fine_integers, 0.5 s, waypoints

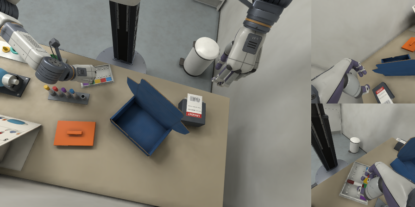R 408 -40 862, -29 -21 -93, -40 91 -8, 9, tips 15 30 124, 15 64 126, 6 44 74, -10 40 66, -21 39 60. L 459 424 1215, 0 0 -100, -100 0 0, 30, tips 15 -24 124, 24 -69 125, 7 -70 125, -10 -40 66, -21 -39 60. Camera 745 222 1612, -34 10 -93, -20 96 18
40805,-3967,86199,5493,-27499,2159,940,1489,2952,12430,1546,6426,12557,620,4358,7421,-992,4029,6596,-2100,3887,5980,45911,42385,121463,22207,-22217,11,2985,1471,-2443,12436,2360,-6905,12525,674,-6951,12518,-968,-4033,6611,-2139,-3928,5961

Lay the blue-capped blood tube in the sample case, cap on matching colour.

43389,-4601,87468,2823,-33826,2096,957,1504,2945,12428,1532,6468,12559,658,4365,7355,-995,4024,6644,-2065,3891,6000,45920,42404,121465,22208,-22221,-1,2981,1469,-2480,12386,2370,-6843,12489,628,-6902,12484,-972,-4038,6603,-2094,-3935,5898
